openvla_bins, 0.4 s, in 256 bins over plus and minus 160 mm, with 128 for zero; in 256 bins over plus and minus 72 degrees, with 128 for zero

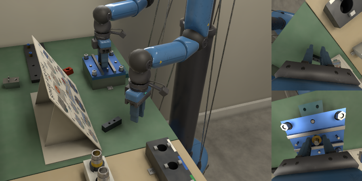R -146 -127 1510, -4 82 57, 35 55 -76, 40. L 5 89 1193, -4 82 58, -52 47 -71, 27. Base. Camera 1711, 4 -82 -58

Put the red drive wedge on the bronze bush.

116 91 104 128 137 135 163 128 128 128 128 128 128 72 128 128 128
